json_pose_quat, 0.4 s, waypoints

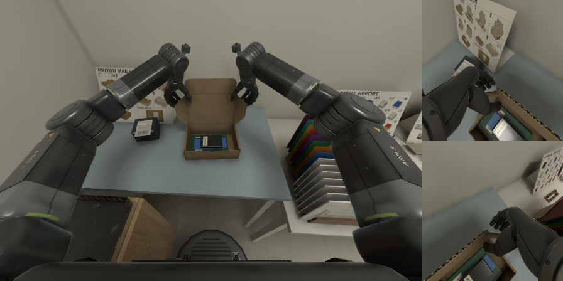R 648 -123 218, 14 41 -90, 48 -83 -30, 44, tips 16 17 124, 21 76 125, 4 75 125, -12 76 122, -28 79 109. L 638 124 217, 17 -40 -90, -41 -86 30, 43, tips 15 -17 124, 21 -76 126, 4 -75 125, -13 -76 121, -28 -79 109. Base. Head 0 49. Camera 73 0 586, 66 0 -76, 0 -100 0
{"right": {"position": [0.648, -0.123, 0.218], "rotation": [0.189, -0.948, -0.227, -0.121], "gripper": 0.044, "thumb": [0.016, 0.017, 0.124], "index": [0.021, 0.076, 0.125], "middle": [0.004, 0.075, 0.125], "ring": [-0.012, 0.076, 0.122], "little": [-0.028, 0.079, 0.109]}, "left": {"position": [0.638, 0.124, 0.217], "rotation": [0.183, 0.955, -0.192, 0.128], "gripper": 0.043, "thumb": [0.015, -0.017, 0.124], "index": [0.021, -0.076, 0.126], "middle": [0.004, -0.075, 0.125], "ring": [-0.013, -0.076, 0.121], "little": [-0.028, -0.079, 0.109]}, "base": [0.000, 0.000, 0.000], "head": [0.001, 0.851]}

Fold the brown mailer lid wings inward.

{"right": {"position": [0.644, -0.123, 0.220], "rotation": [0.161, -0.841, -0.491, -0.161], "gripper": 0.055, "thumb": [0.015, 0.011, 0.124], "index": [0.021, 0.083, 0.125], "middle": [0.004, 0.083, 0.125], "ring": [-0.012, 0.084, 0.122], "little": [-0.028, 0.085, 0.109]}, "left": {"position": [0.634, 0.124, 0.217], "rotation": [0.157, 0.859, -0.458, 0.166], "gripper": 0.054, "thumb": [0.015, -0.011, 0.124], "index": [0.021, -0.083, 0.126], "middle": [0.004, -0.083, 0.125], "ring": [-0.013, -0.083, 0.122], "little": [-0.028, -0.085, 0.109]}}
